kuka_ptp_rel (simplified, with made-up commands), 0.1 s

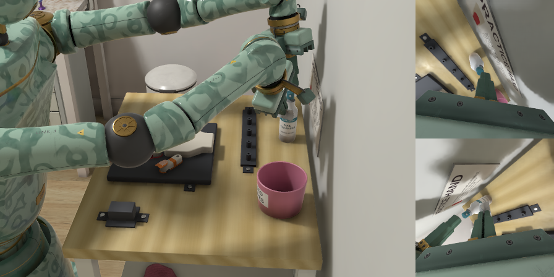R joints 109 -3 -66 43 -121 87 43, 718 82 133, 24 52 -82, -34 -74 -58, 2. L joints 115 11 -64 38 116 -119 -66, 744 155 159, 20 -16 -97, 72 -65 26, 0. Torso joints 147. Base. Camera 638 -901 725, -7 82 -57, 100 7 -2

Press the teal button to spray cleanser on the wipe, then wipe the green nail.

R: PTP_REL {A1 -0.02, A2 -0.07, A3 0.04, A4 -0.14, A5 -0.50, A6 -0.54, A7 1.66}
R: GRIP(1.2)
L: PTP_REL {A1 -0.56, A2 0.39, A3 -0.03, A4 0.93, A5 -0.26, A6 0.38, A7 0.20}
